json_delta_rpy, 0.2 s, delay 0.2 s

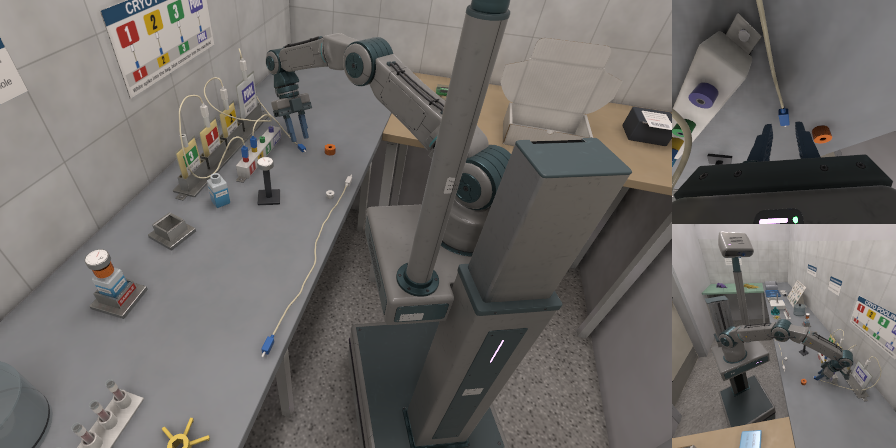R 517 378 43, -42 -21 -88, 44 -90 0, 32. Base. Camera -594 397 711, 72 -9 -69, -10 -99 3

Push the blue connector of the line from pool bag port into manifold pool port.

{"arm": {"position": {"x": -0.3, "y": 0.3, "z": -0.5}}}
